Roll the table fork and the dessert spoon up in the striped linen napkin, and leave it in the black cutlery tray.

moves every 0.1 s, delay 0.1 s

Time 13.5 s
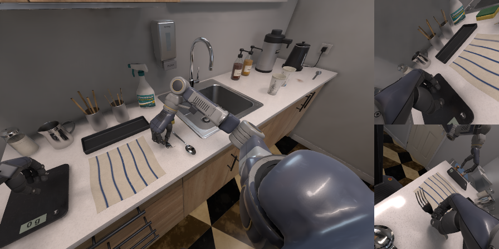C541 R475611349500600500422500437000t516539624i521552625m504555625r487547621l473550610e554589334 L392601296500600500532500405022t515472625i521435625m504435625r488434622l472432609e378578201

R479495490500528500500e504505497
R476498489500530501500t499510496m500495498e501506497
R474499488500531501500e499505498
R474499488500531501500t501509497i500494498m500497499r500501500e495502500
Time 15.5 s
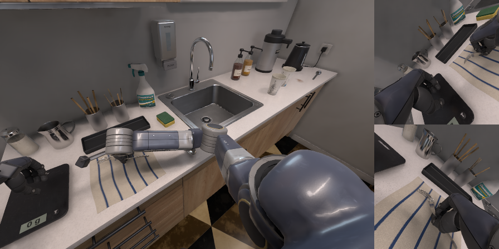C541 R435624332500600500440500580000t515542623i521551626m504551624r487547622l473549610e525591334 L392601296500600500532500405022t515472625i521435625m504435625r488434622l472432609e378578201

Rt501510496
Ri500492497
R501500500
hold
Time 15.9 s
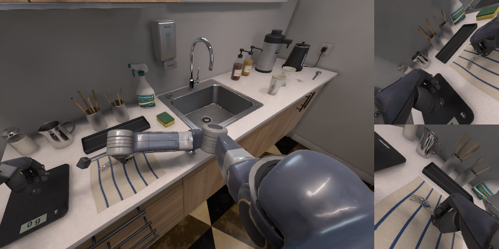C541 R435624332500600500440499580000t515543623i520551626m504551624r487546621l473549610e525592334 L392601296500600500532500405022t515472625i521435625m504435625r488434622l472432609e378578201

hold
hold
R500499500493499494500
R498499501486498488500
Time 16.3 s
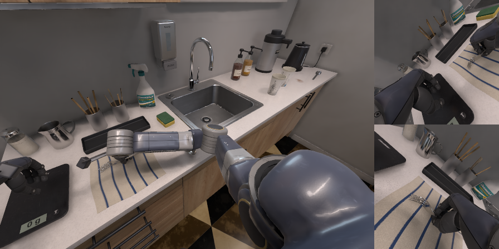C541 R435624332501600499440501580000t515543623i521551625m504551624r487546621l473549610e525592334 L392601296500600500532500405022t515472625i521435625m504435625r488434622l472432609e378578201

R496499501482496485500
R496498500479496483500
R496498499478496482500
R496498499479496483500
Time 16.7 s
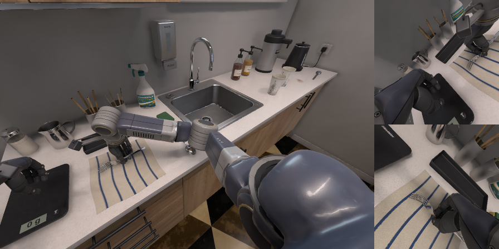C541 R434624332526592471441539571000t515543623i521551626m504551624r487546621l473549610e515586333 L392601296500600500532500405022t515472625i521435625m504435625r488434622l472432609e378578201

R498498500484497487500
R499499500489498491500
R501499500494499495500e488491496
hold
